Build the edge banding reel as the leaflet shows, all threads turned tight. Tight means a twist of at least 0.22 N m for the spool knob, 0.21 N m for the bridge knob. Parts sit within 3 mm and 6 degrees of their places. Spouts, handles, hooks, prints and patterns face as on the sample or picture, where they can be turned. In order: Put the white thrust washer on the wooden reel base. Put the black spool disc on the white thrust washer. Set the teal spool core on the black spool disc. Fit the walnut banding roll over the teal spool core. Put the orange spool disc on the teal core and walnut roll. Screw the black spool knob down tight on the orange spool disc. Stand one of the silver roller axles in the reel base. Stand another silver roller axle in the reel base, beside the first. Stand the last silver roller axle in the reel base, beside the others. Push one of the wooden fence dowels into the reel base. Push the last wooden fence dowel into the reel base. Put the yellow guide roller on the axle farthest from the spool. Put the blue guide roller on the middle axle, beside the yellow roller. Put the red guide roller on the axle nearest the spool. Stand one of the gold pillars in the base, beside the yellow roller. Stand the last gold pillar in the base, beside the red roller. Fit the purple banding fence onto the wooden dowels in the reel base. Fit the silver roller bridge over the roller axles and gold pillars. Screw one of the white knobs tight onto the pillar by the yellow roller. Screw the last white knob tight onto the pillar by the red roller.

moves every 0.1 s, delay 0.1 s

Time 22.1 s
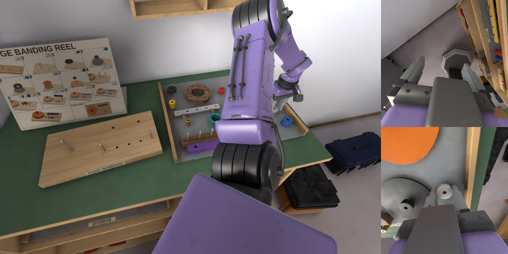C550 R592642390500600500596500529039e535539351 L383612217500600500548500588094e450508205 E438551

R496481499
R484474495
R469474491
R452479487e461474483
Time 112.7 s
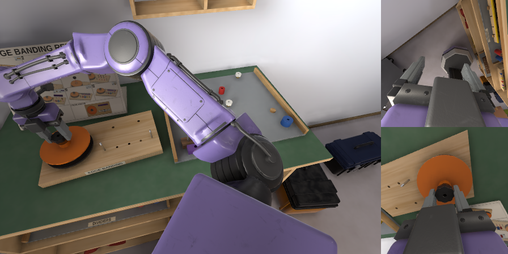C550 R394622340500600500400500491044e474545333 L383612217500600500548500588094e450508205 E438551

R501500501500574500500
R501500501501574500500e495489485
R501500501501574500500
R501500501500574499500
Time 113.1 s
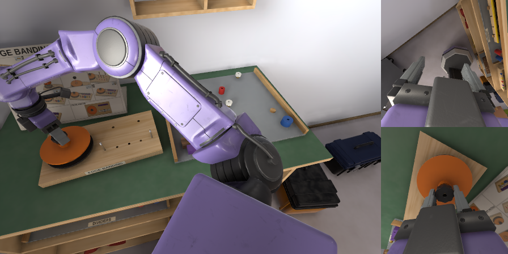C550 R394622340500600499426500568044e473541328 L383612217500600500548500588094e450508205 E438551

R501500501500574500500
R501500501500574500500
R501500501500574500500
R501500500500574499500
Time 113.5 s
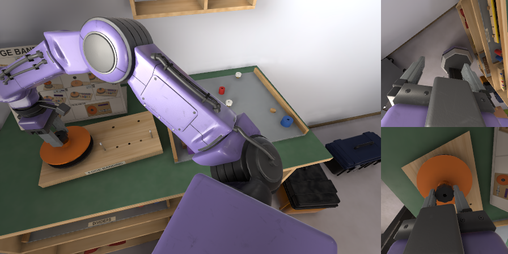C550 R394622340500600500501500600044e471538322 L383612217500600500548500588094e450508205 E438551

R501500500500574499500
R501500500500574499500
R501500500501573500500
R501500500501573500500
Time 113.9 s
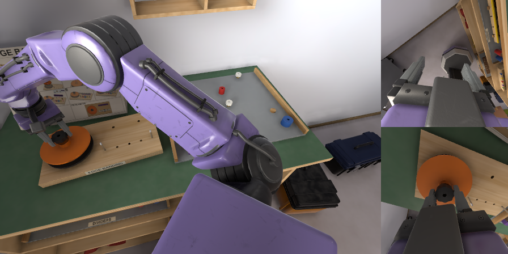C550 R394622339500600499575501566044e469536316 L383612217500600500548500588094e450508205 E438551

R501500500501574499500
R501500500500574499500
R501500500500574500500
R501500500500574500500
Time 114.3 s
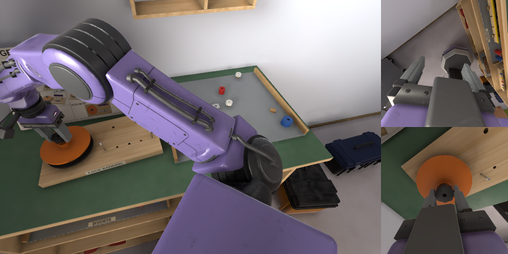C550 R394622339500600500599500488044e466536309 L383612217500600500548500588094e450508205 E438551

R501500500500574500500
R501500500500570500500
R501500500500550499500
R501500500500528499500
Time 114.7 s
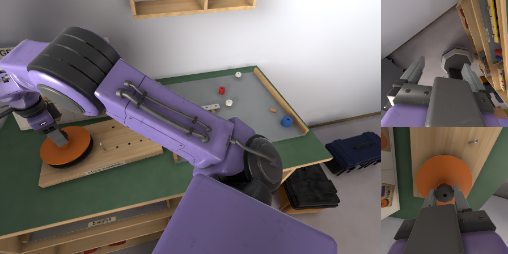C550 R394622339499600500558500419044e464537304 L383612217500600500548500588094e450508205 E438551

hold
hold
hold
hold
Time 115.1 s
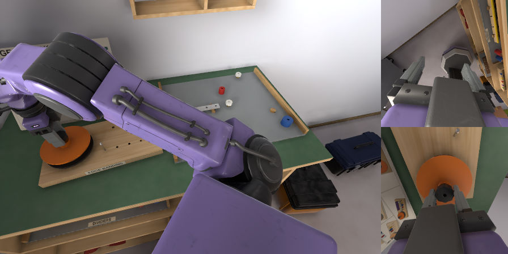C550 R394622339500600500536500407044e463538302 L383612217500600500548500588094e450508205 E438551

R501500500500476500509
R502500500500453500500
R502500500500435500500
R501499500500429500500
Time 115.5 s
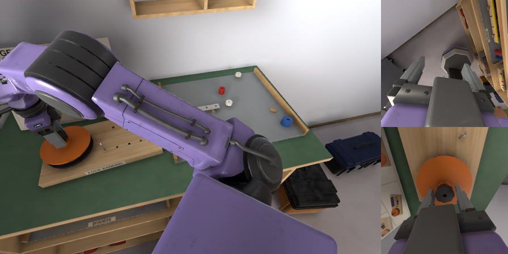C550 R394622339500600500555500416053e464537304 L383612217500600500548500588094e450508205 E438551

R501500500500427500500
R500500500500426500500
R500500500500426500500
R500500500500426500500
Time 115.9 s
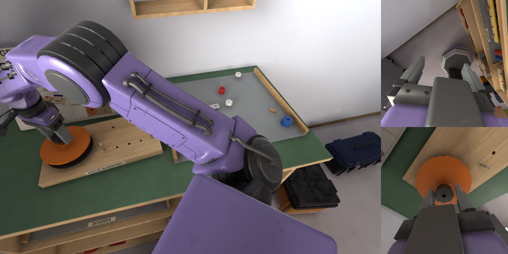C550 R394622340500600500598500482053e466536309 L383612217500600500548500588094e450508205 E438551

R500500501500426500500
R500500501500426500500e509502523
R500499501500426500500
R500499501500427500500
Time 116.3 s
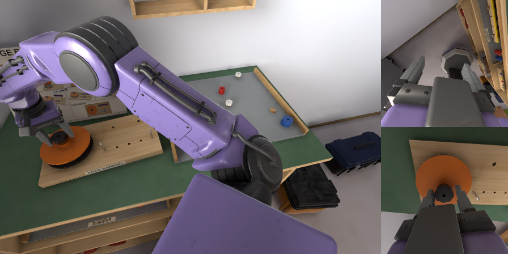C550 R394622340500600500579500562053e468536315 L383612217500600500548500588094e450508205 E438551

R500499500500427500500
R500500500500427500500
R500500500500426500500
R499500500500426500500
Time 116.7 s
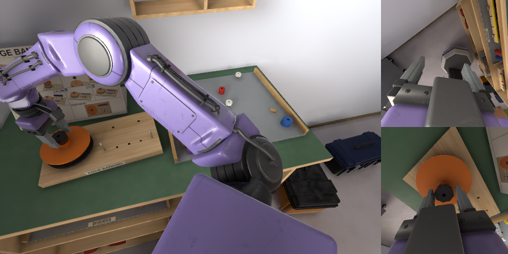C550 R394622340500600500507500600053e471538322 L383612217500600500548500588094e450508205 E438551

R499500500500426500500
R499500500500426500500
R500500500500426500500
R500499500500427500500
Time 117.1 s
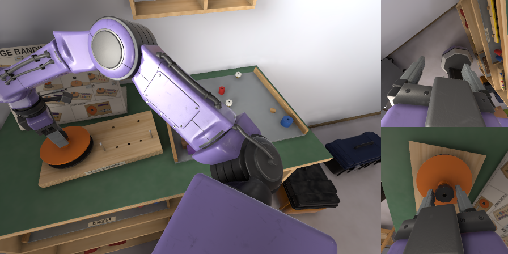C550 R394622340500600500430500572053e473541327 L383612217500600500548500588094e450508205 E438551

R500500500500427500500e506514518
R499500500500427500500
R500500500500426500500
R500500500500434500500
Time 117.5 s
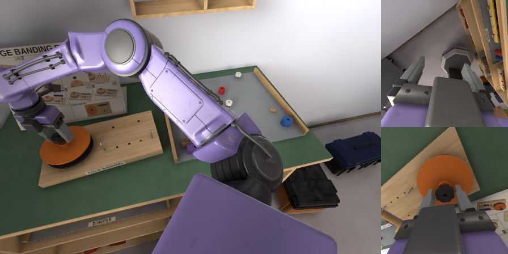C550 R394622340500600500400500497053e474545333 L383612217500600500548500588094e450508205 E438551

R500500500500473500500
R500500500500518500489
R500499500500552500500e498492492
R500499500500567500500
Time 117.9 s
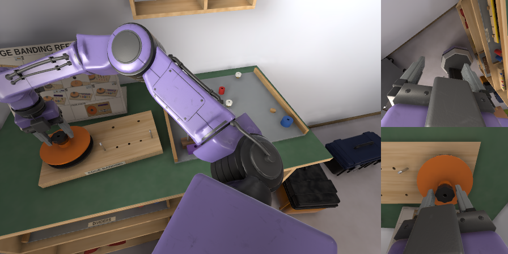C550 R394623340500600500410500456049e475547335 L383612217500600500548500588094e450508205 E438551

R500499500500572500500
R500499500500573500500
R500499500500574500500
R501499500500574500500
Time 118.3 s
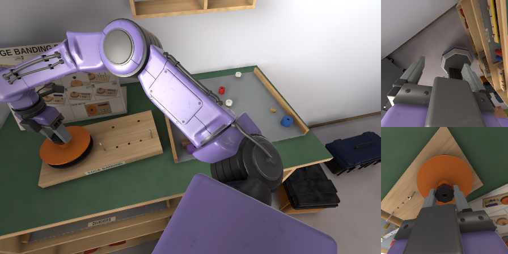C550 R394622340500600500405500532044e474543331 L383612217500600500548500588094e450508205 E438551

R501499501501574500500
R501499501501574500500
R501499501501574500500
R501499500500574500500e494493483
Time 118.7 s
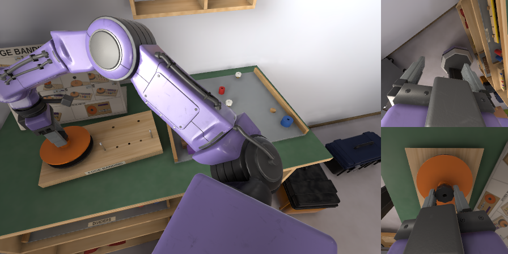C550 R394622340500600500460500592044e472539325 L383612217500600500548500588094e450508205 E438551

R501499500500574500500
R501499500500574500500
R501499500500574500500
R501499500500574499500
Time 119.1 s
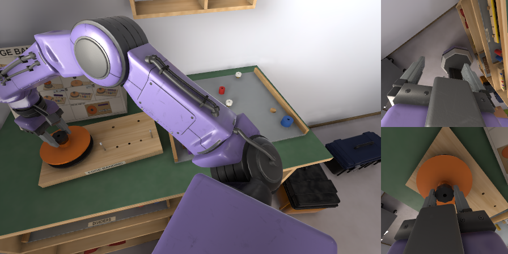C550 R394622339500600500542500591044e470537319 L383612217500600500548500588094e450508205 E438551

R501499500500574500500
R501499500500573500500
R501499500500573500500
R501499500500573500500
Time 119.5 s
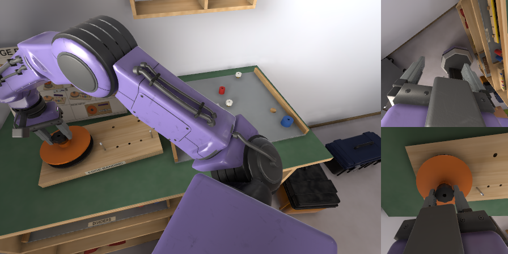C550 R394622339500600500596500529044e467536312 L383612217500600500548500588094e451508205 E438551

R501499500500574499500
R501499500500574499500
R501500500500574499500
R501500500501570500500
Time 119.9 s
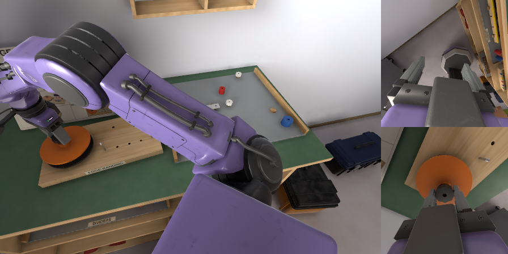C550 R394622339500600499586500449044e465536306 L383612217500600500548500588094e451508205 E438551

R501500500501550500500
R501500500501528500500
hold
hold
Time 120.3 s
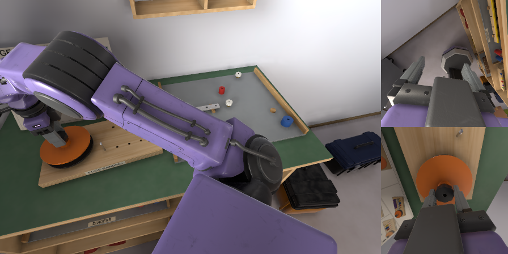C550 R394622339499600500539500408044e463537302 L383612217500600500548500588094e450508205 E438551

hold
hold
R502500500500476499509
R502500500500453499500
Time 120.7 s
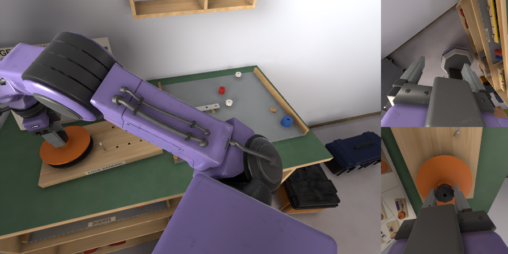C550 R394622339499600500536500407044e463537302 L383612217500600500548500588094e450508205 E438551

R501499500500435500500
R500499500500429500500
R500500500500427500500
R501500500500427500500
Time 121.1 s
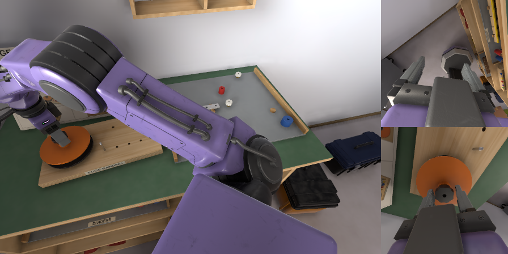C550 R394622339500600500583500444053e465536306 L383612217500600500548500588094e450508205 E438551

R501500501500426500500
R501500501500426500500
R500500501500426500500
R500500500500427500500
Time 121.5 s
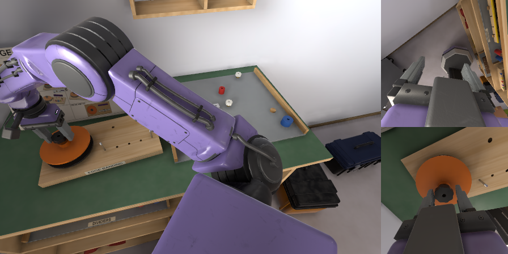C550 R394622340500600500597500524053e467536311 L383612217500600500548500588094e450508205 E438551

R500500500500427500500
R500500500500426500500
R500499501500426500500e508506523
R499499501500426500500
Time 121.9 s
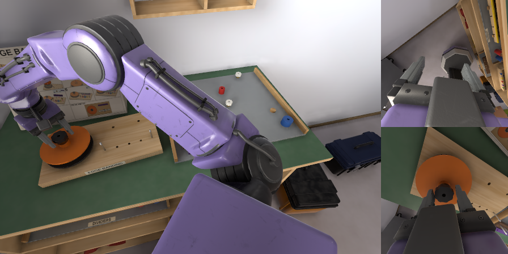C550 R394623340500600500547500588053e469536318 L383612217500600500548500588094e450508205 E438551

R499499501500427500500
R499500500500427500500
R499500500500426500500
R500500500500426500500
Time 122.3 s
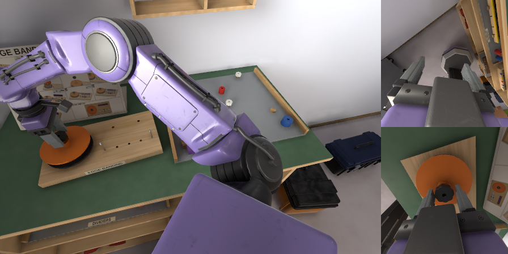C550 R394622340500600500466500594053e472539324 L383612217500600500548500588094e450508205 E438551

R500500500500426500500
R500500500500427500500
R500500499500427500500e505513517
R499499500500427500500
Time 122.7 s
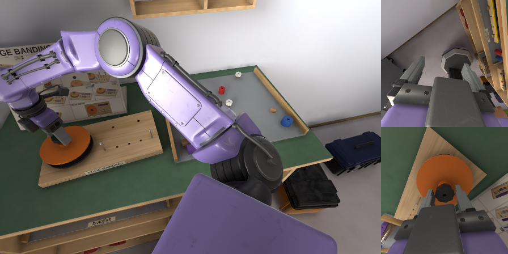C550 R394622340500600500407500537053e473542330 L383612217500600500548500588094e450508205 E438551

R499500500500426500500
R500500500500434501500
R500500500500473501500
R501500500500517500489
